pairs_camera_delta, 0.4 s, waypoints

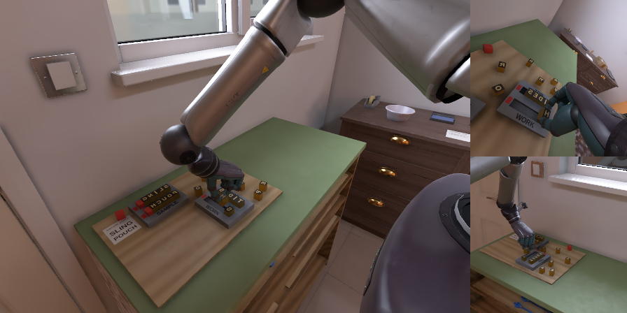R -32 103 638, 1 85 53, 68 -40 62, 9, tips 15 30 124, 16 61 125, 7 45 63, -10 42 56, -22 41 51. Base. Camera 1361, -2 -85 -52

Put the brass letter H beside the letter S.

position x=+1 y=+4 z=+3 rotation rx=+0.4 ry=-0.1 rz=-0.4 grip=-9 thumb thumb_x=+2 thumb_y=+17 thumb_z=-5 index index_x=+2 index_y=-15 index_z=-5 middle middle_x=+0 middle_y=+0 middle_z=+0 ring ring_x=+0 ring_y=+0 ring_z=+0 little little_x=+1 little_y=-1 little_z=+1 | base forward=+0 left=+0 turn_left=+0.0
